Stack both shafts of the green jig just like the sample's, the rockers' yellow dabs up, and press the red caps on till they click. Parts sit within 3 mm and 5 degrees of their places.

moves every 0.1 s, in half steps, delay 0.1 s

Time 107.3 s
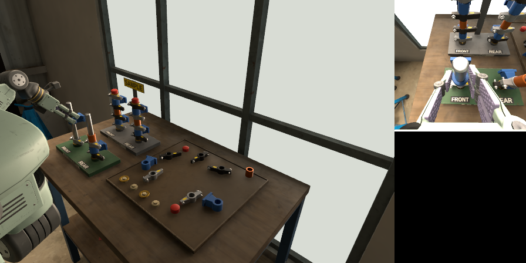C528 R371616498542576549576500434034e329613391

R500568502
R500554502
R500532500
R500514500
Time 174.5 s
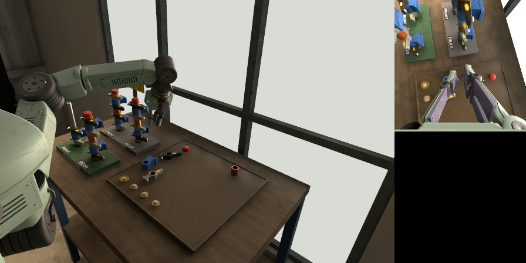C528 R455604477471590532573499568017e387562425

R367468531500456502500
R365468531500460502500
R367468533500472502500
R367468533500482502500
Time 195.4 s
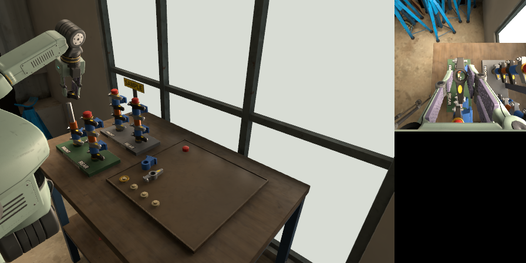C528 R376585496468590529567500574030e354566408

R489506505
hold
R500500500
hold
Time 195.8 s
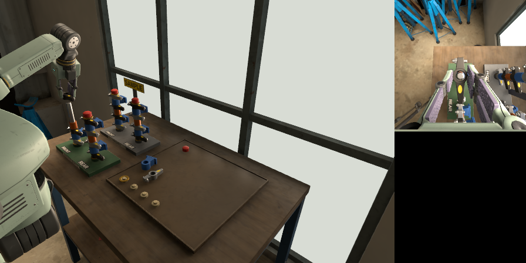C528 R372587498468590529567500574030e352568407

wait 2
R502506500
R502514500
R502522500
R500526500
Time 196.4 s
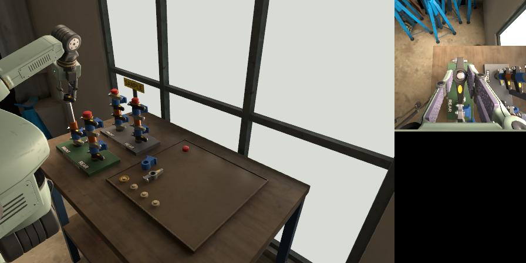C528 R372589498467590529567500574030e351569407

R500530500
R500534500
R500550502
R500562502
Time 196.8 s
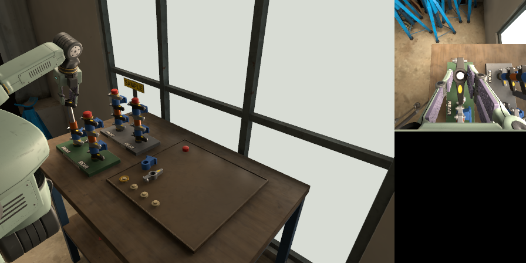C528 R372596498467590529567500574030e349573407

R500566502
R500564502
R500548502
R500532502
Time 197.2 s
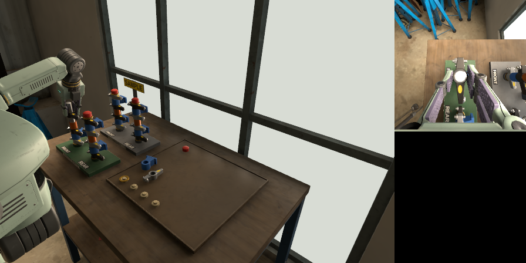C528 R372610498467590529567500574030e345579406

R500514502
R500504502502502500515
R500500502502502500513
R500500502500500500500
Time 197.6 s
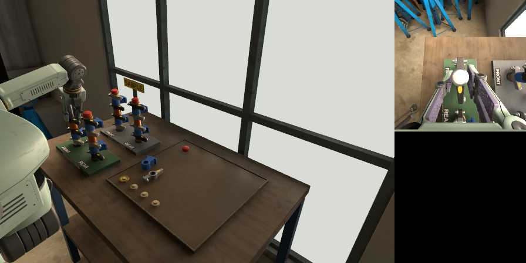C528 R372613498468590530568500574032e344580406

hold
hold
hold
hold
hold
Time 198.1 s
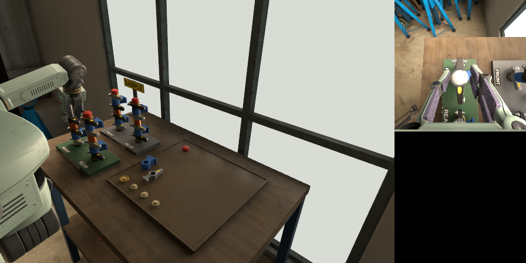C528 R372613499468590530567500574043e345580406

R502492498
R506482497
R519462490
R536446483500502500500
R568432481500510500500
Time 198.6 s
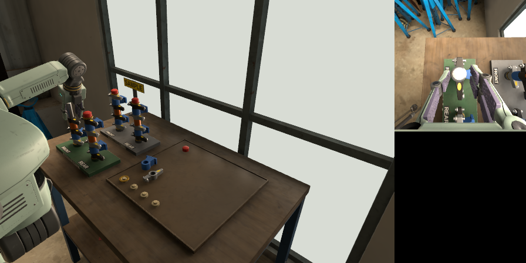C528 R375607497468590530568500574043e347576406

R597428484500520500500e535468518
R617442487500538502500e535478524
R634460489502554502504
R637488485500560500500
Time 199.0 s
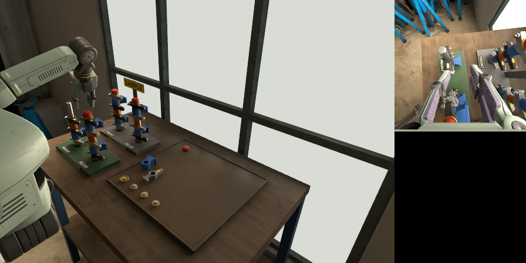C528 R393595494472589535579500562043e352571410

R638510476498564500500
R632536463496564499500
R623556450494564497500
R609574440490564497500
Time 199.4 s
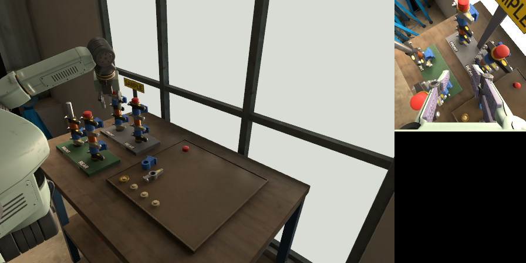C528 R422596488490590543598501521047e357572415

R596584433486562500500e502560530
R584596431484560500500
R576602430484556502500
R559600438488538502500
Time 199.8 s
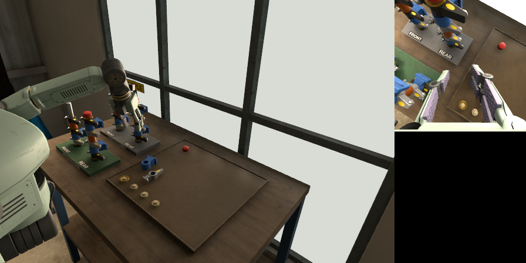C528 R445616473510594534596501471047e358587422

R544588450494518501500
R526564468
R512536484498502498500
R505514495
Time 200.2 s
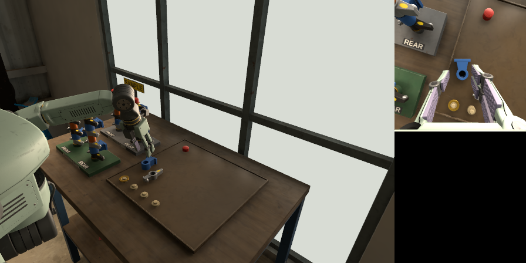C528 R453632463513595529591501459047e359593425

hold
hold
hold
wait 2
R498522500
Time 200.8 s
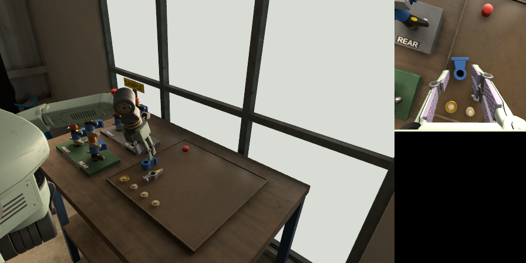C528 R453633463513595528591500458047e359593425

R498544500500500502500
R498552500
R500546500
R500534498
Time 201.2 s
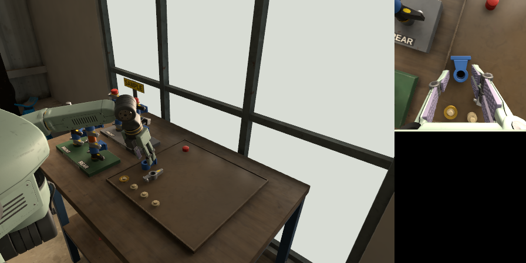C528 R453641463513595528591500458047e358597425

R500522498
R500512500
hold
hold
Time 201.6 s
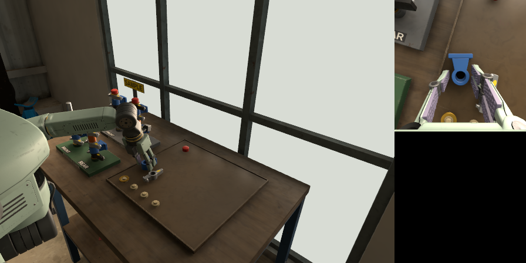C528 R453646463513595528591500458047e358599425

R500498500500500500477
hold
hold
hold
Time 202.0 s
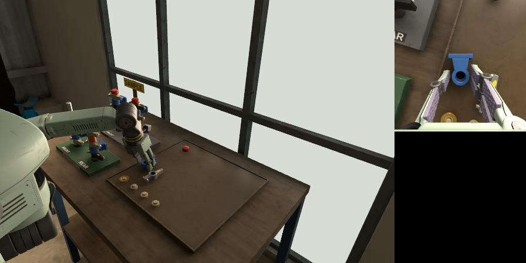C528 R453646463513595528591500458041e358599425

hold
hold
hold
hold
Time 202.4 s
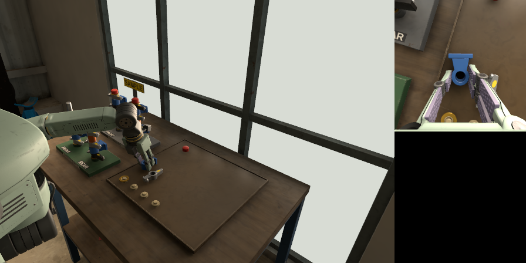C528 R453645463513595528591500458034e358599425

hold
hold
R500494500
R500482502
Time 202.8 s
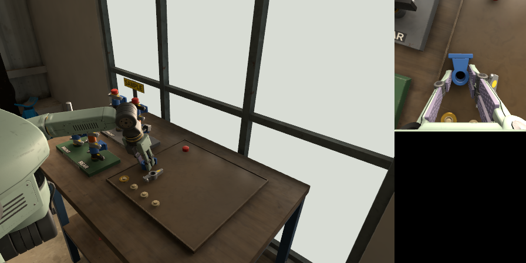C528 R453645463513595528591500458034e358598425

R499460504
R495438511e504478499
R485414522
R472398534
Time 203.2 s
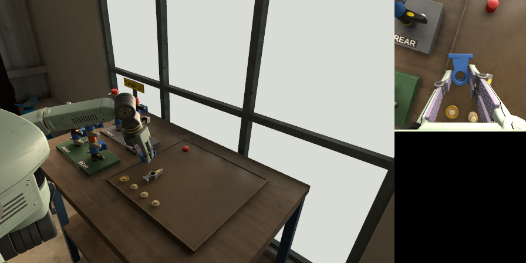C528 R452633465513595528591500458034e359594425

R453390546
R440394552
R426398556500502500500
R418406557502508500500
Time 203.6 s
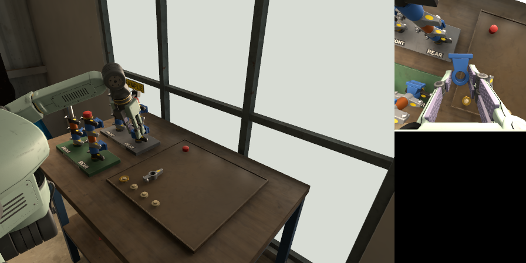C528 R440610476513595528591500457034e357585421

R408416556502512500500
R402424555502516500500
R392432552502516500500
R387440549502516500500e488494485
